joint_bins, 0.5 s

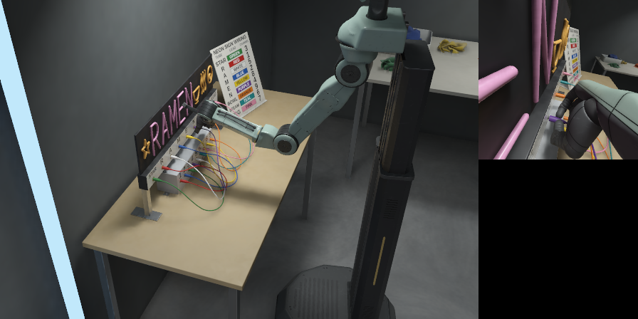R joints 11 26 81 -41 -85 98, 693 -267 1010, 41 -15 -90, -28 -96 4, 0, tips 20 42 128, 25 66 131, 8 54 76, -14 51 68. Torso joints 774. Base. Camera 229 1709 2305, 11 -80 -59, -99 -14 0

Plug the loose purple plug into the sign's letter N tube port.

128 126 132 128 126 128 0 128 128 128 128 128 128 128 128 128 128 128 128 128 128 128 128
